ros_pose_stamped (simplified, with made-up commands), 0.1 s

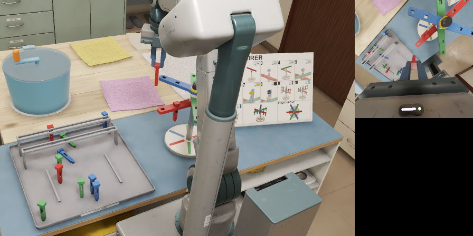R 517 -82 1217, 0 -1 -100, -62 -78 1, 17. Base. Camera -497 534 1901, 65 -46 -60, -51 -85 10
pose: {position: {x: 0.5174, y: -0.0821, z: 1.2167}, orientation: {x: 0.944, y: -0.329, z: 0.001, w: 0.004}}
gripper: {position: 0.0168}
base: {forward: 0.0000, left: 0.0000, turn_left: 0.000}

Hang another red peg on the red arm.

pose: {position: {x: 0.5367, y: -0.1462, z: 1.2207}, orientation: {x: 0.902, y: -0.431, z: 0.001, w: 0.003}}
gripper: {position: 0.0000}
